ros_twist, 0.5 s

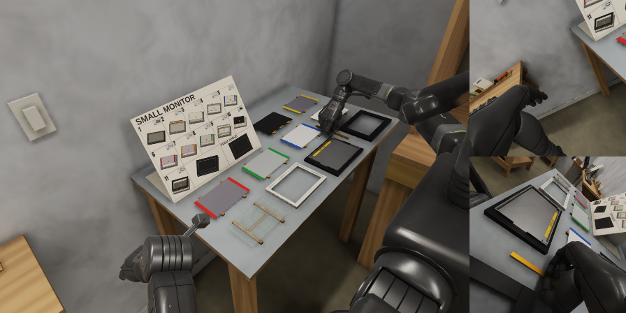R 526 -465 -4, 0 0 -100, 1 100 0, 0, tips 17 35 106, 19 55 108, 7 44 70, -9 40 62, -21 39 56. L 439 419 103, 0 0 -100, -99 -17 0, 96, tips 15 12 123, 21 -106 124, 4 -106 125, -13 -107 122, -28 -104 102. Base. Camera 47 508 706, 59 -52 -62, -70 -71 -7

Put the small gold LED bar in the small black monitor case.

right_twist: {linear: {x: -0.001, y: -0.001, z: 0.042}, angular: {x: 0.00, y: 0.00, z: 0.00}}
right_gripper: {position: 0.000}
right_thumb: {thumb_x: 0.002, thumb_y: 0.002, thumb_z: 0.000}
right_index: {index_x: 0.002, index_y: -0.003, index_z: -0.001}
right_middle: {middle_x: 0.000, middle_y: 0.001, middle_z: -0.008}
right_ring: {ring_x: 0.000, ring_y: 0.000, ring_z: -0.005}
right_little: {little_x: -0.001, little_y: 0.001, little_z: -0.005}
left_twist: {linear: {x: 0.000, y: 0.000, z: 0.000}, angular: {x: 0.00, y: 0.00, z: 0.00}}
left_gripper: {position: 0.096}
left_thumb: {thumb_x: 0.000, thumb_y: 0.000, thumb_z: 0.000}
left_index: {index_x: 0.000, index_y: 0.000, index_z: 0.000}
left_middle: {middle_x: 0.000, middle_y: 0.000, middle_z: 0.000}
left_ring: {ring_x: 0.000, ring_y: 0.000, ring_z: 0.000}
left_little: {little_x: 0.000, little_y: 0.000, little_z: 0.000}
cmd_vel: {linear: {x: 0.000, y: 0.000}, angular: {z: 0.000}}
